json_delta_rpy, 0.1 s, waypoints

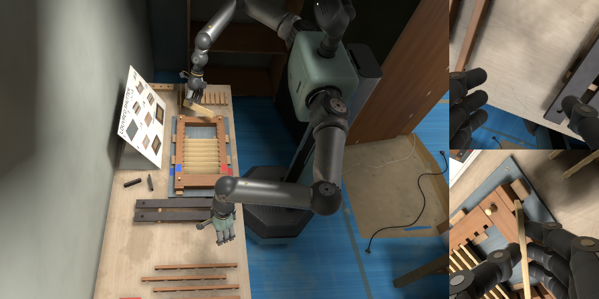R 551 -174 117, 15 28 -95, -53 -79 -31, 0, tips 0 -10 144, 23 8 146, 0 8 146, -23 8 146. L 454 505 136, 0 -1 -100, 36 -93 1, 72, tips 0 46 145, 23 -44 147, 0 -44 146, -23 -44 147. Base. Camera 565 969 1289, -11 -58 -81, -99 7 9

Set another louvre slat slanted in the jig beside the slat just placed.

{"right": {"position": {"x": -1.3, "y": 73.1, "z": -15.5}, "rotation": {"roll": 8.7, "pitch": -4.3, "yaw": 22.3}, "thumb": {"thumb_x": 0.0, "thumb_y": 25.0, "thumb_z": -15.0}, "index": {"index_x": 0.0, "index_y": -13.4, "index_z": -6.2}, "middle": {"middle_x": 0.0, "middle_y": -13.6, "middle_z": -6.2}, "ring": {"ring_x": 0.0, "ring_y": -13.6, "ring_z": -6.2}}, "left": {"position": {"x": 0.0, "y": 0.2, "z": -0.9}, "rotation": {"roll": -0.1, "pitch": -0.3, "yaw": -0.7}, "grip": 0.58, "thumb": {"thumb_x": 0.0, "thumb_y": 0.4, "thumb_z": 0.0}, "index": {"index_x": 0.0, "index_y": -0.7, "index_z": -0.1}, "middle": {"middle_x": 0.0, "middle_y": -0.3, "middle_z": 0.0}, "ring": {"ring_x": 0.0, "ring_y": -1.0, "ring_z": -0.1}}, "base": {"forward": -0.6, "left": 0.1, "turn_left": 0.0}}
